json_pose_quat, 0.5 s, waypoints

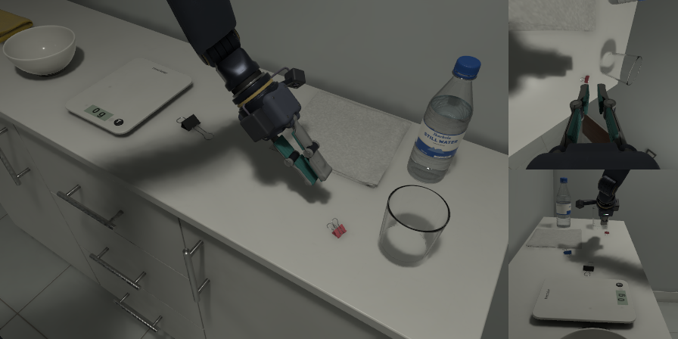R 604 11 880, 51 -53 -68, 55 -40 73, 14. Camera 435 -396 1329, 13 68 -72, 98 -20 -1
{"arm": {"position": [0.604, 0.011, 0.880], "rotation": [0.380, 0.828, 0.392, 0.128], "gripper": 0.014}}

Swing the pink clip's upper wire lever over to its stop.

{"arm": {"position": [0.611, -0.019, 0.849], "rotation": [0.372, 0.875, 0.270, 0.150]}}
